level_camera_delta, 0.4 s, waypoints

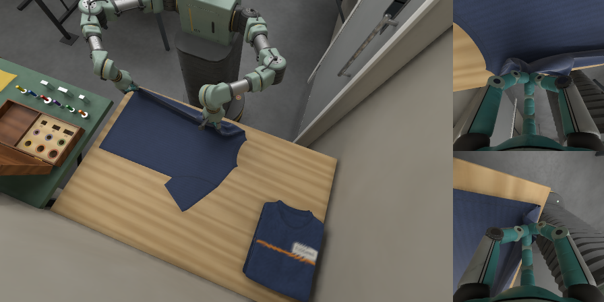R -459 950 678, 11 95 28, 57 -29 77, 0, tips 0 -6 142, 7 2 143, -8 1 142. L -18 873 445, 3 100 7, -100 3 7, 0, tips 0 9 143, 7 -3 143, -7 -3 142. Base. Camera 1822, 4 94 33, 100 -4 0

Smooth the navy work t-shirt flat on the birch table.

R491515481507500498518t500516490i474488479m527489479 L479543449495500502517t500481488i475513480m525513480 B500499501
